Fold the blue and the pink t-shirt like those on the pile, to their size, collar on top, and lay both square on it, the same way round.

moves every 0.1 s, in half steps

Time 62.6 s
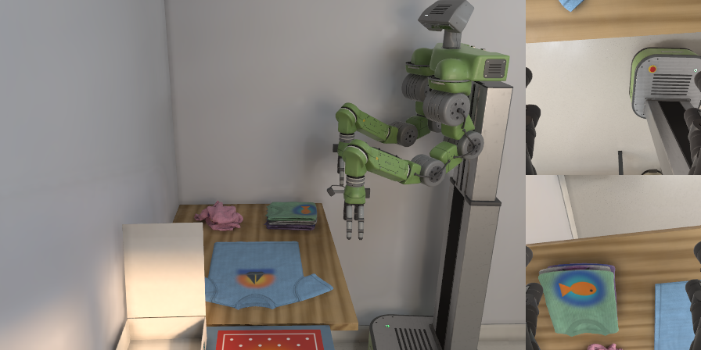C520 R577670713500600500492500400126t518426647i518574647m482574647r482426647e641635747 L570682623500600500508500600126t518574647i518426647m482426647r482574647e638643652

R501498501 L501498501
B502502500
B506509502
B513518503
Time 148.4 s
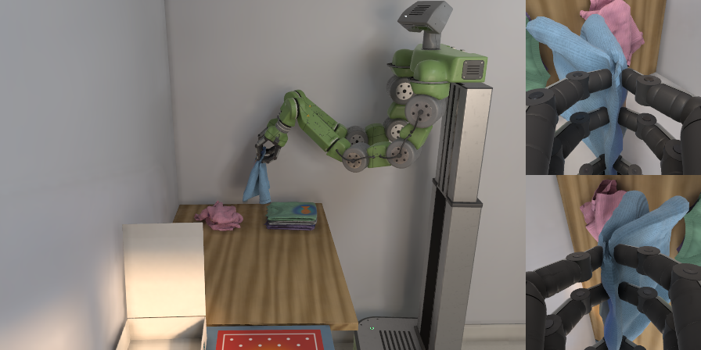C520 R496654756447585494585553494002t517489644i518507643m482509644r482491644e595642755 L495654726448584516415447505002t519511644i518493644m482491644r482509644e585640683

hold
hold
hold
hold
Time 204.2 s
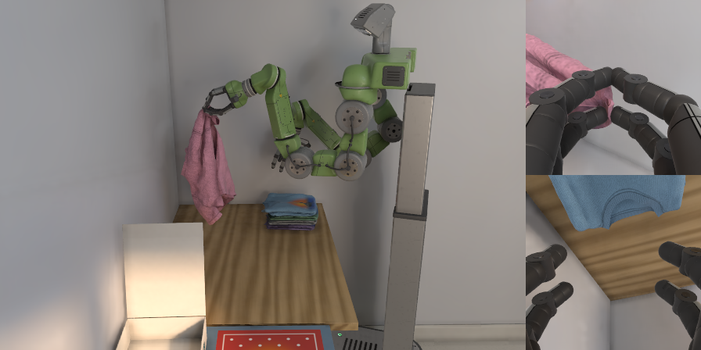C520 R514666745468594511468500405074t518455647i518545647m482545647r482455647e595655736 L448589673410541517458409498000t519503647i518494648m482488645r482504646e529635655

L504476496502500507500
L503484497
hold
hold
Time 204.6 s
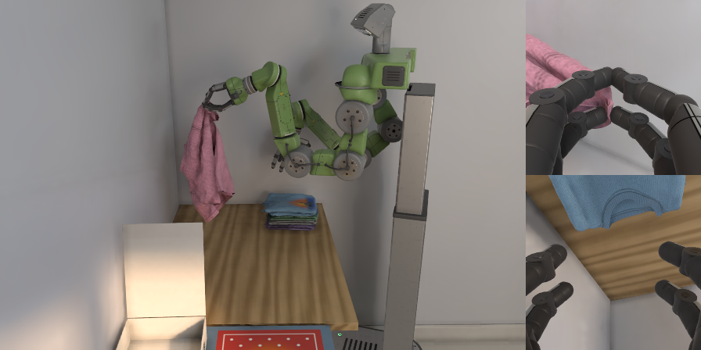C520 R514666745468594511468500405074t518455647i518545647m482545647r482455647e595655736 L448586672409538517461408497000t519503647i518494648m482488645r482504646e528634655

hold
hold
hold
hold
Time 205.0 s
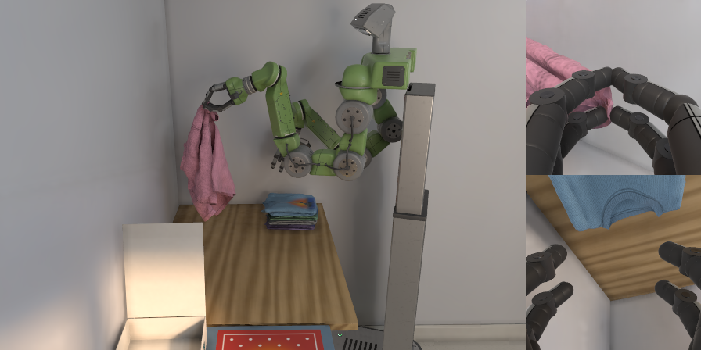C520 R514666745468594511468500405074t518455647i518545647m482545647r482455647e595655736 L448586672409538517461408497000t519503647i518494648m482488645r482504646e528634655

hold
hold
hold
hold
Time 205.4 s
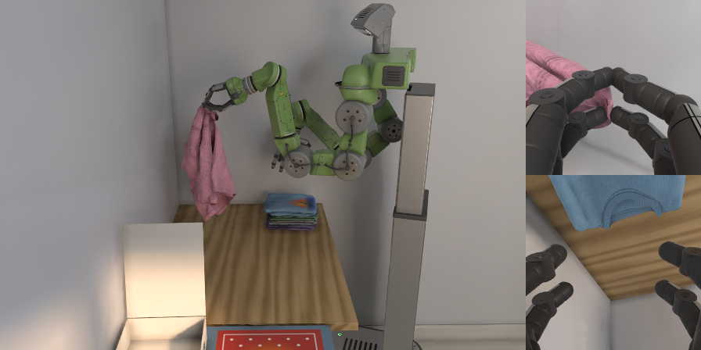C520 R514666745468594511468500405074t518455647i518545647m482545647r482455647e595655736 L448586672409538517461408497000t519503647i518494648m482488645r482504646e528634655

hold
hold
hold
hold
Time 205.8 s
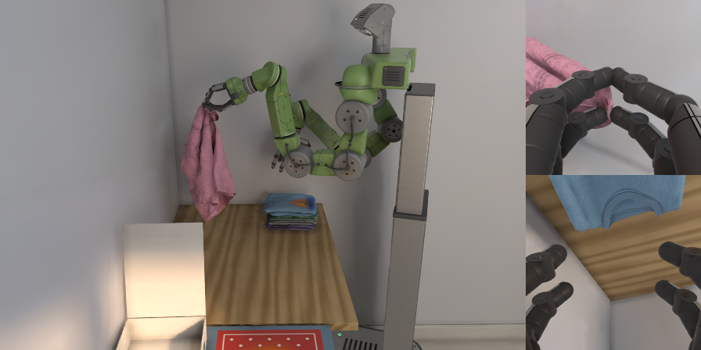C520 R514666745468594511468500405074t518455647i518545647m482545647r482455647e595655736 L448586672409538517461408497000t519503647i518494648m482488645r482504646e528634655

hold
hold
hold
hold
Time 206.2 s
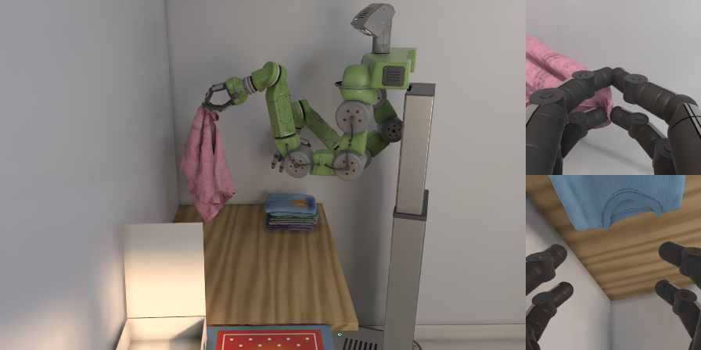C520 R514666745468594511468500405074t518455647i518545647m482545647r482455647e595655736 L448586672409538517461408497000t519503647i518494648m482488645r482504646e528634655

hold
hold
hold
hold
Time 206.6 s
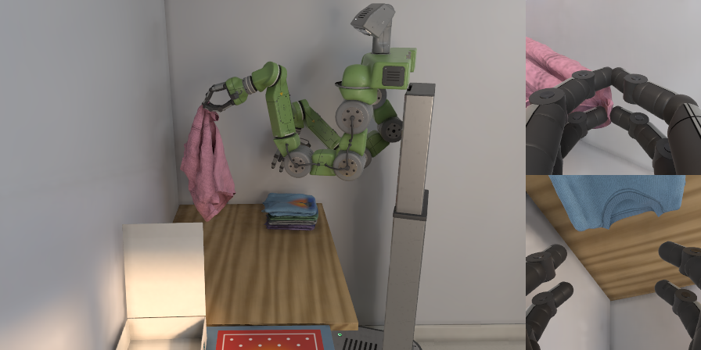C520 R514666745468594511468500405074t518455647i518545647m482545647r482455647e595655736 L448586672409538517461408497000t519503647i518494648m482488645r482504646e528634655

hold
hold
hold
hold
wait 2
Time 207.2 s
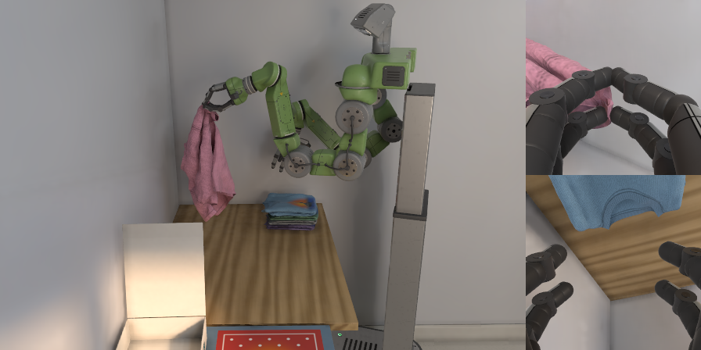C520 R514666745468594511468500405074t518455647i518545647m482545647r482455647e595655736 L448586672409538517461408497000t519503647i518494648m482488645r482504646e528634655

R501502490500498503500t500501500m500499500r500501500e510502498
R501504479500496508500i500499500
R501506470500494511500t500504500i500494500m500494500r500506500
R501506465502492513500t500502500i500498500m500498500r500502500
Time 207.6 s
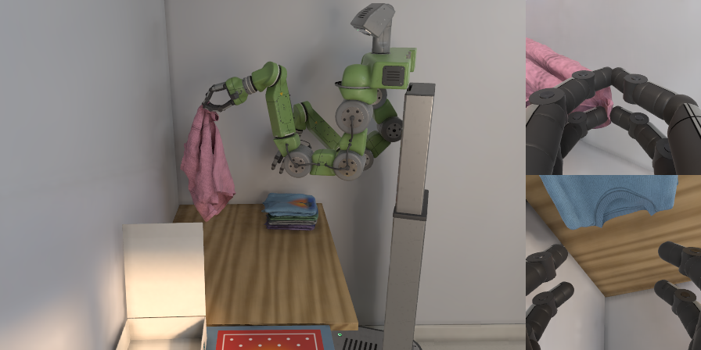C520 R514667741463592510470499405072t518456647i518544647m482544647r482456647e597657736 L448586672409538517461408497000t519503647i518494648m482488645r482504646e528634655

R498506459500492514500t500504500i500495500m500495500r500505500
R499508455500492514500t500501500i500499500m500499500r500501500
R498512451500490517500i500501500m500501500r500499500
R498512448502488518500t500501500i500499500m500499500r500501500
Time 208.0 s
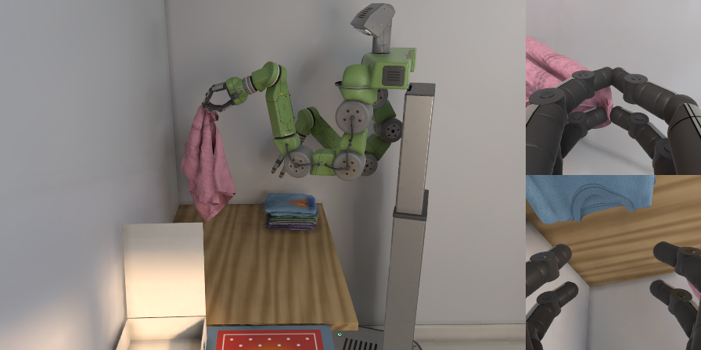C520 R513669732453588508476497403066t518459647i518541647m482541647r482459647e601663735 L448586672409538517461408497000t519503647i518494648m482488645r482504646e528634655

R496512443500488520500i500500499m500499500r500501500
R495512442500488523500t500502500i500498500m500498500r500502500e537512511
R493512438500488523500t500504500i500494500m500494500r500506500
R495512436500486523500t500502500i500498500m500498500r500502500
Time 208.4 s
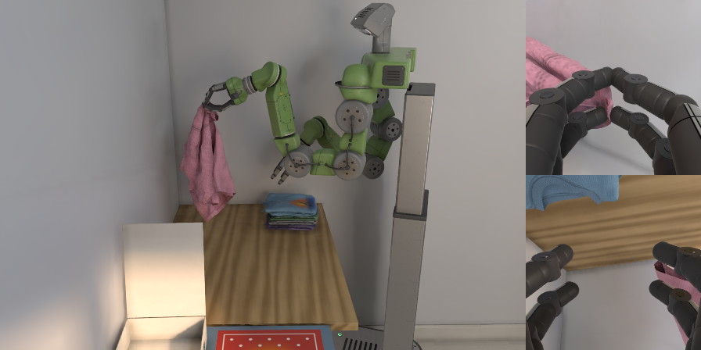C520 R511672720440580505485495401063t518461647i518539646m482539647r482461647e607666737 L448586672409538517461408497000t519503647i518494648m482488645r482504646e528634655

R493512435500486523500t500503500i500496500m500495500r500504500
R493514435502486524500t500501500i500499500m500499500r500501500
R491514432500490523500i500500501
R489514434502492521500t500501500i500499500m500499500r500501500
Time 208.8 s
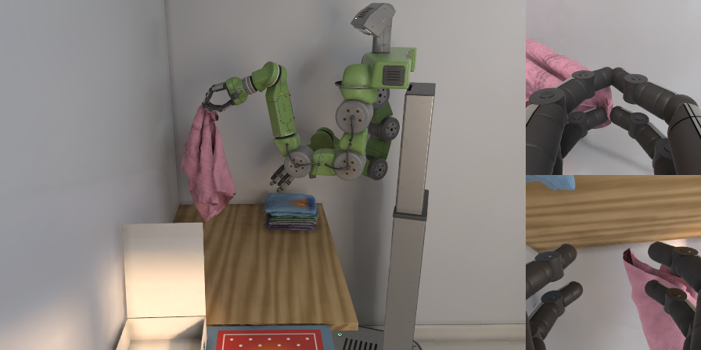C520 R508674706428569500495494400058t518463647i518536647m482536647r482464647e611669740 L448586672409538517461408497000t519503647i518494648m482488645r482504646e528634655

R488512435503494520500m500499500
R489512437503494520500i500499500
R488512438502494518500t500501500i500499500
R488512441502494518500
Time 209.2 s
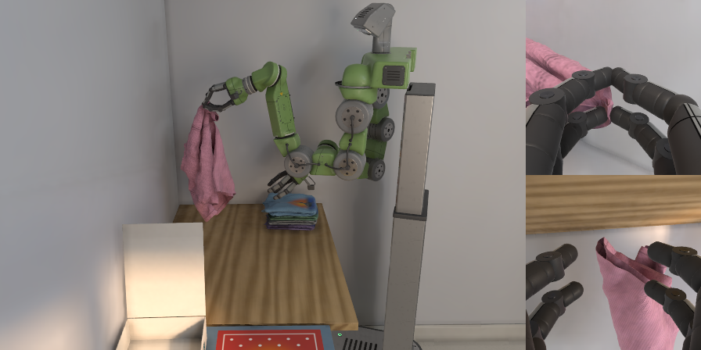C520 R505677693419559498499496400056t518464647i518536647m482535647r482464647e608671741 L448586672409538517461408497000t519503647i518494648m482488645r482504646e528634655

R486510445503494517500t500504499i500494499m500494499r500506499
R487508448502494516500t500502500i500498500m500498500r500502500
R487508451500496514500t500504499i500495499m500495499r500505499
R488508455502496513500t500501500i500500501m500500501r500501500
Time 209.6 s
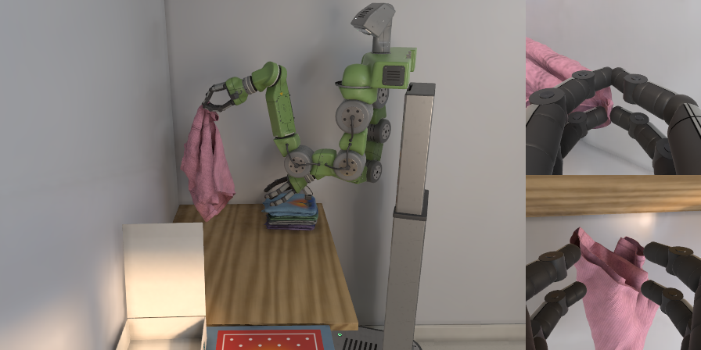C520 R502678681413549497503498400050t518467646i518532646m482532646r482467646e605672738 L448586672409538517461408497000t519503647i518494648m482488645r482504646e528634655

R491508461502496513500i500501500m500501500r500499500
R492504465502496510500r500499501
R493504470502496510500i500501500m500501500
R494502475
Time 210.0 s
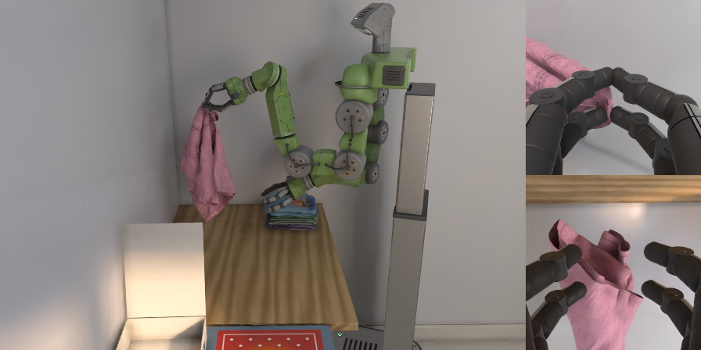C520 R499680674410542495505500400050t518467646i518533646m482533646r482467647e602672735 L448586672409538517461408497000t519503647i518494648m482488645r482504646e528634655

R497502486500498506500
hold
hold
hold
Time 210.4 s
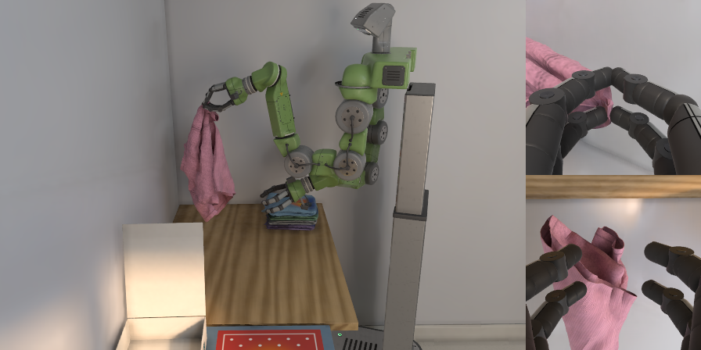C520 R498680672409540494506500400050t518467646i518533647m482533647r482467647e602673734 L448586672409538517461408497000t519503647i518494648m482488645r482504646e528634655

hold
hold
R503500503
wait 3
L504498501501498501500
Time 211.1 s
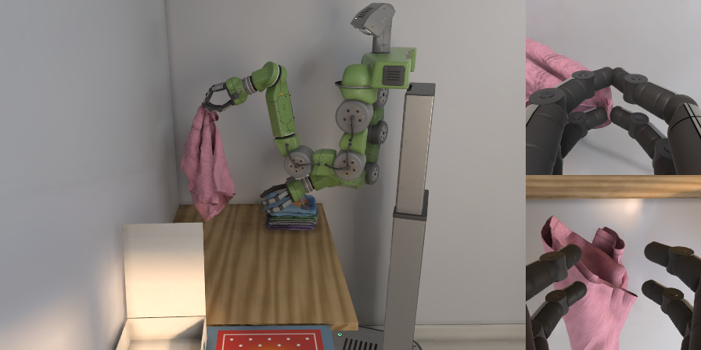C520 R498680672409540494506500400050t518467646i518533647m482533647r482467647e602673734 L448586672409538517461408497000t519503647i518494648m482488645r482504646e528634655

R501498501 L503498500503496500500
L501500501504496499500
L501500501504496499500
L503498500504496499500
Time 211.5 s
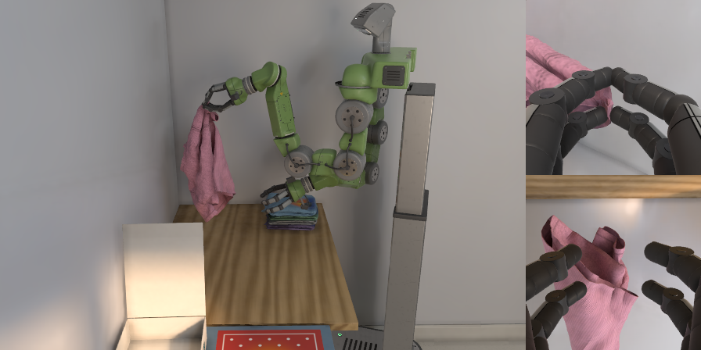C520 R498680672409540494506500400050t518467646i518533647m482533647r482467647e602673734 L448586672409539515460408494000t519503647i518494648m482488645r482504646e528634656

L501498499504496499500
L501498499507494498500
L500500500507492498500
L500498500507492498500
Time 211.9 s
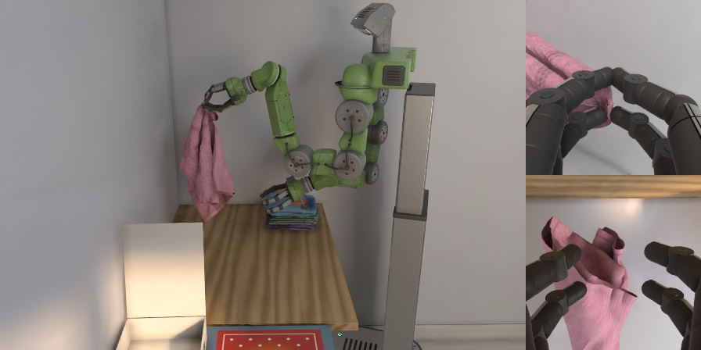C520 R498680672409540494506500400050t518467646i518533647m482533647r482467647e602673734 L447586672409539513459409488000t519503647i518494648m482488645r482504646e528634656

L500498500508492497500
L500498500508492497500
L500500500508492497500
L500500500508490497500
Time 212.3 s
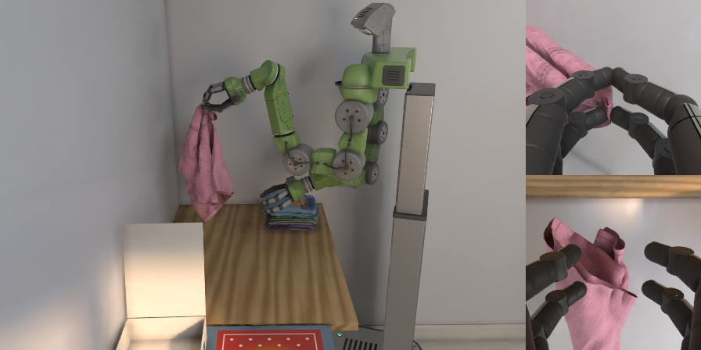C520 R498680672409540494506500400050t518467646i518533647m482533647r482467647e602673734 L446586672409541510458411481000t519503647i518494648m482488645r482504646e528633657

L500500500511490497500
L500498500511490497500
L499500499513488496500
L499500499513488496500
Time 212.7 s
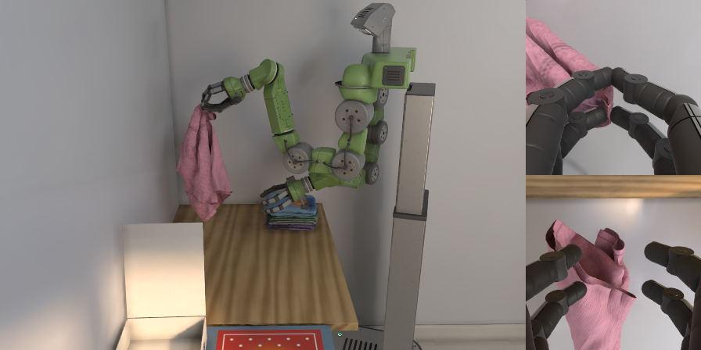C520 R498680672409540494506500400050t518467646i518533647m482533647r482467647e602673734 L446587671410542507458414470000t519503647i518494648m482488645r482504646e528632658

L499500499513488496500
L499498499513488496500
L499498499513486496500
L499500499513486496500
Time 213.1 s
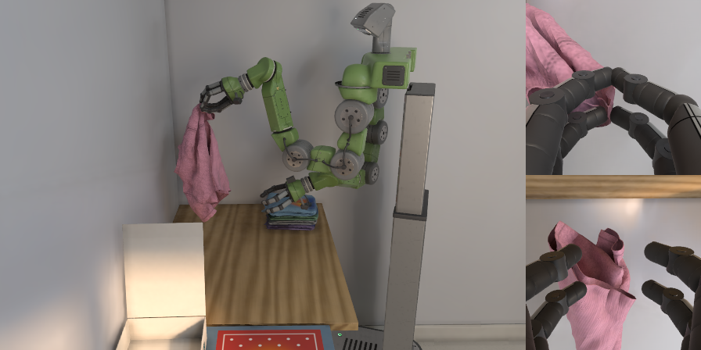C520 R498680672409540494506500400050t518467646i518533647m482533647r482467647e602673734 L445587671411545502458419459000t519503647i518494648m482488645r482504646e527630659

L499500499513486496500
L499500499514486497500
L499498499515486496500
L497500500515486496500
